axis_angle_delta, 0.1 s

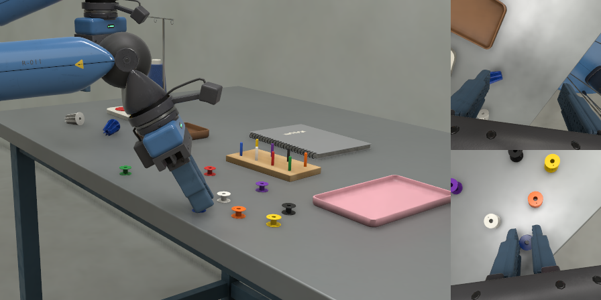R 503 -347 20, 42 -23 -88, -48 -88 0, 19. L 514 78 126, 1 0 -100, -90 -43 -1, 94. Camera 87 -1111 323, 49 83 -26, 86 -51 2

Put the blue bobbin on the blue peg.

right position: 0.0 0.1 1.2; rotation: 0.00 0.01 1.00 1.0; gripper: 0.0
